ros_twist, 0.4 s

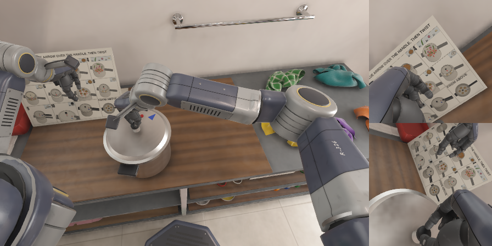R 392 238 238, 0 0 -100, 43 90 1, 2, tips 15 33 124, 16 58 125, 7 44 74, -10 40 66, -21 39 59. L 463 465 256, 0 0 -100, -94 -34 0, 24, tips 15 -20 124, 15 -74 125, 6 -43 74, -10 -40 66, -21 -39 60. Base. Head 12 54. Camera 104 16 693, 57 12 -82, 20 -98 0

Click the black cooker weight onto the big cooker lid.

right_twist: {linear: {x: -0.001, y: -0.001, z: -0.037}, angular: {x: 0.00, y: 0.00, z: 0.00}}
right_gripper: {position: 0.000}
right_thumb: {thumb_x: 0.006, thumb_y: 0.051, thumb_z: -0.025}
right_index: {index_x: 0.011, index_y: -0.046, index_z: -0.027}
right_middle: {middle_x: 0.000, middle_y: 0.000, middle_z: -0.009}
right_ring: {ring_x: 0.000, ring_y: 0.000, ring_z: -0.010}
right_little: {little_x: 0.002, little_y: 0.000, little_z: -0.006}
left_twist: {linear: {x: -0.001, y: -0.001, z: 0.001}, angular: {x: 0.00, y: 0.00, z: 0.00}}
left_gripper: {position: 0.024}
left_thumb: {thumb_x: 0.000, thumb_y: 0.000, thumb_z: 0.000}
left_index: {index_x: 0.000, index_y: 0.000, index_z: 0.000}
left_middle: {middle_x: 0.000, middle_y: 0.000, middle_z: 0.000}
left_ring: {ring_x: 0.000, ring_y: 0.000, ring_z: 0.000}
left_little: {little_x: 0.000, little_y: 0.000, little_z: 0.000}
cmd_vel: {linear: {x: 0.000, y: 0.000}, angular: {z: 0.000}}
head: {pan: 0.00, tilt: 0.00}
